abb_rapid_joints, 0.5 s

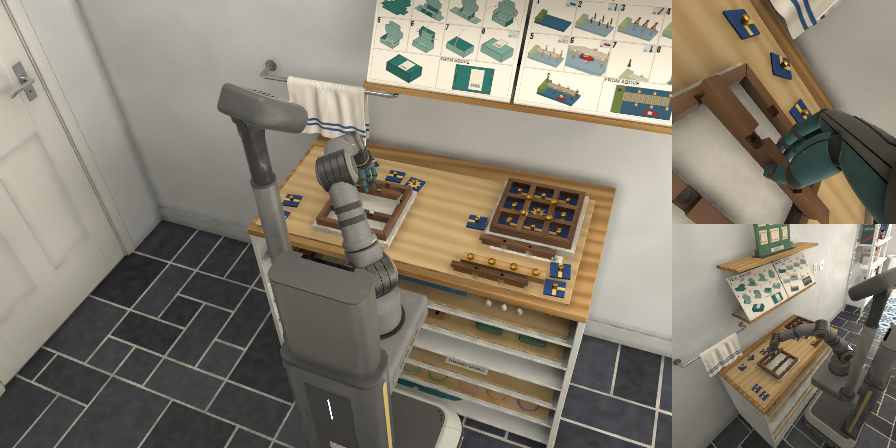R joints -54 32 -31 94 -2 39 28, 498 209 86, -21 -13 -97, 98 1 -21, 13, tips 13 26 105, 18 52 106, 3 53 105. Torso joints 446. Base. Camera -837 -463 1341, 63 38 -68, 43 -90 -11
MoveAbsJ [-54.3,31.6,-30.6,94.3,-2.4,38.8,28.1], vmax, fine, tool0;
g_MoveTo 13.2;
Set_thumb [13.3,26.5,104.9];
Set_index [17.8,51.7,105.8];
Set_middle [3.3,52.8,105.1];
Set_torso [445.6];
Set_base [0.0,0.0,0.0];

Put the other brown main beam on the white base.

MoveAbsJ [-53.2,33.1,-29.7,93.8,-1.6,38.7,27.4], vmax, fine, tool0;
g_MoveTo 0.0;
Set_thumb [14.2,30.3,104.0];
Set_index [17.6,48.6,104.9];
Set_middle [3.4,52.5,104.1];
Set_base [0.0,0.1,0.0];
